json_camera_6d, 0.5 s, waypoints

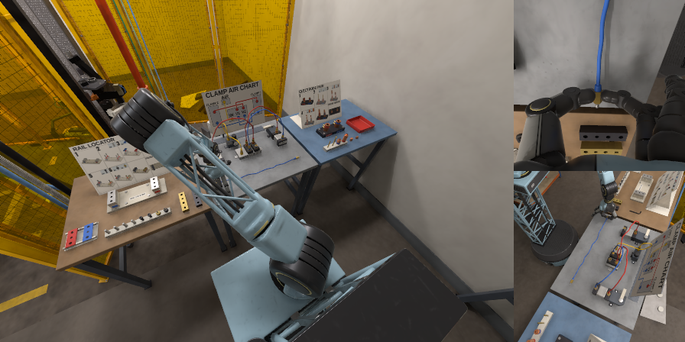R -233 76 1097, 2 65 76, 44 68 -59, 7, tips 0 -19 158, 30 114 165, 0 12 160, -30 117 163. Camera 929, 0 -64 -77
{"arm": {"position": [-0.233, 0.076, 1.097], "rotation": [0.896, -0.348, 0.274, 0.443, 0.678, -0.587], "gripper": 0.007, "thumb": [0.000, -0.019, 0.158], "index": [0.030, 0.114, 0.165], "middle": [0.000, 0.012, 0.160], "ring": [-0.030, 0.117, 0.163]}}

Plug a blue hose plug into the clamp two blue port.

{"arm": {"position": [-0.232, 0.042, 1.084], "rotation": [0.731, -0.607, 0.311, 0.682, 0.652, -0.332], "gripper": 0.000, "thumb": [0.000, -0.009, 0.153], "index": [0.030, 0.110, 0.169], "middle": [0.000, -0.002, 0.152], "ring": [-0.030, 0.109, 0.168]}}
